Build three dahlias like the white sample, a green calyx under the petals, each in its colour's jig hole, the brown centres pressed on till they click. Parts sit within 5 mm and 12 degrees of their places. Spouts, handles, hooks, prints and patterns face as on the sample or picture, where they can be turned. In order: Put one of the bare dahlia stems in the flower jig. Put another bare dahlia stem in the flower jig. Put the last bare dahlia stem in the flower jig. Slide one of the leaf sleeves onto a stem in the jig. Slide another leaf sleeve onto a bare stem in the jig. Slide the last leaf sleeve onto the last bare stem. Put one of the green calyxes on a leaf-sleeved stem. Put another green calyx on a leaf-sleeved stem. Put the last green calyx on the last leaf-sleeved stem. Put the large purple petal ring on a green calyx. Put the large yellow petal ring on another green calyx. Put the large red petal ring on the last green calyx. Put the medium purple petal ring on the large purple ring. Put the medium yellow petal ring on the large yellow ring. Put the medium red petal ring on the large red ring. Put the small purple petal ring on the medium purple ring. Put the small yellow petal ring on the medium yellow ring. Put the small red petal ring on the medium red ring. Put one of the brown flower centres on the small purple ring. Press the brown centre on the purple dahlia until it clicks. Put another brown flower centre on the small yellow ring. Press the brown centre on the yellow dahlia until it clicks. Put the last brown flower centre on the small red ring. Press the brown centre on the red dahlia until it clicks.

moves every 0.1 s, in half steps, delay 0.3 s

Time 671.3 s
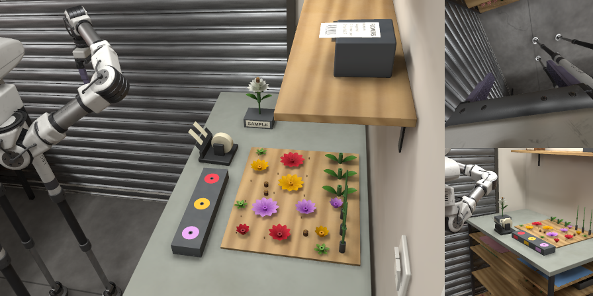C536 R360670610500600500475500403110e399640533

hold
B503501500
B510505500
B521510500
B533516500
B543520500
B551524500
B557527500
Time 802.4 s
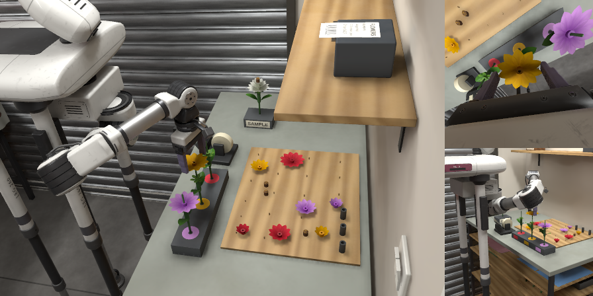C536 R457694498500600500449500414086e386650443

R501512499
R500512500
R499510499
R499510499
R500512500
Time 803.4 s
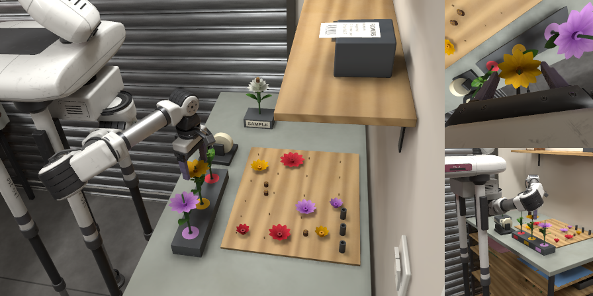C536 R457701498500600500450500414086e386653442

R500512500
R500512500
R500510500
R500508500
R500506500500500500515
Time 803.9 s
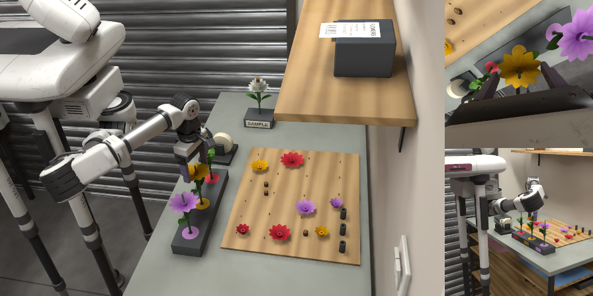C536 R457704498500600500450500413086e387655442

hold
hold
hold
hold
hold
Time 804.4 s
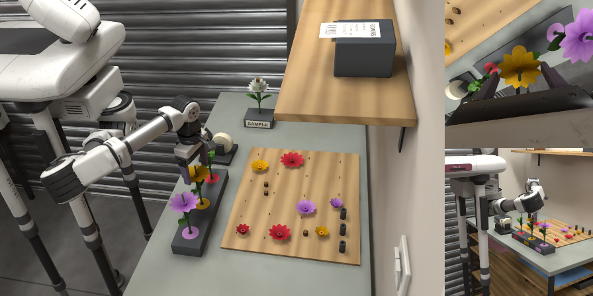C536 R457705498500600500450500413097e387655442

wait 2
R500488500
R500474500e497480506
R500446500
R506430503
R529438519
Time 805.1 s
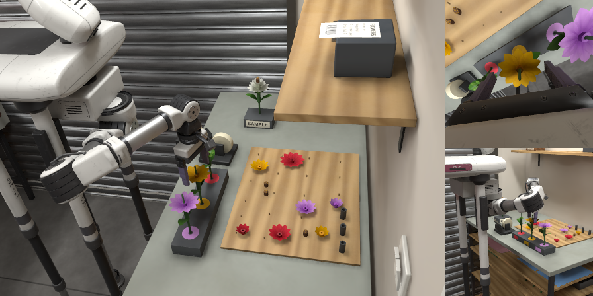C536 R457703498500600500450500413101e386654442

R557466538
R579498553
R586520557e622488514
R585534559500502500500e628512514
R585542559e622518520
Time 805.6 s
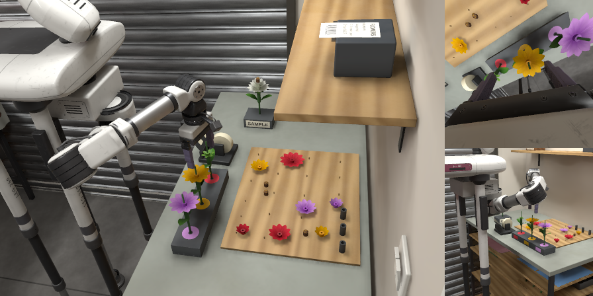C536 R467691504500600500450500413101e400644444

R585546559e611510529
R585548556
R585548556
R583550558
R582552556
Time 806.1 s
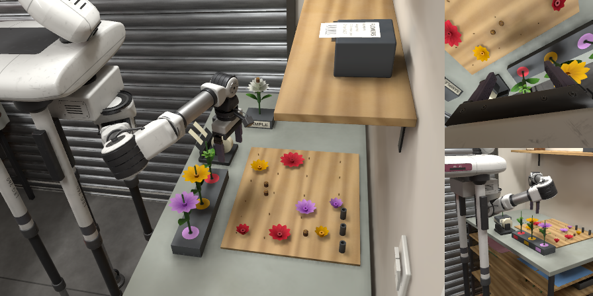C536 R488701519499600500449499414101e429646450

R582552556
R582552556
R583552558
R582554556
R582554556
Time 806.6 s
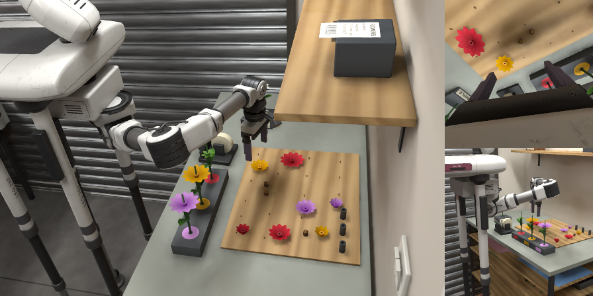C536 R509714532499600500449499414101e452651462

R583552555500502497500
R580554555
R567562545
R550566534
R527556518
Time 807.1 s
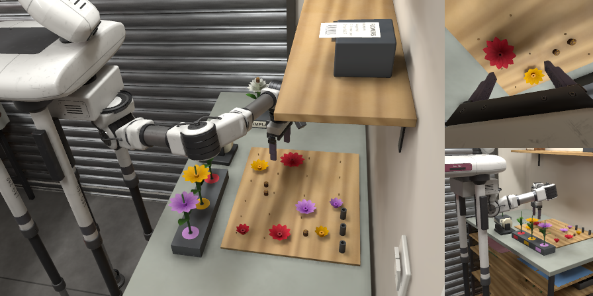C536 R530726546500600500448500414101e470660479

R511540505
R501522501
hold
hold
hold
